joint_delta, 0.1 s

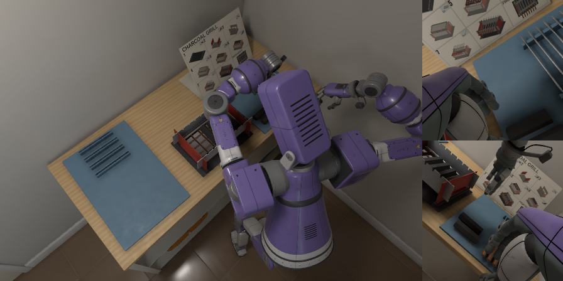R joints 112 105 -57 138 112 -71 2, 320 -287 252, 0 0 -100, 82 57 0, 28, tips 15 25 124, 23 69 125, 6 68 125, -10 40 66. L joints 123 5 -85 77 83 -100 101, 507 -80 183, -37 -21 -91, -78 -46 42, 41, tips 15 -19 125, 23 -75 126, 6 -75 126, -10 -40 66. Torso joints 424. Base. Camera -166 398 1222, 43 -15 -89, -31 -95 1

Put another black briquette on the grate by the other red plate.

R499499499497499499498501t500500500i500500500m500500500r500500500 L500498500497499501499500t500500500i500500500m500500500r500500500 B497510465
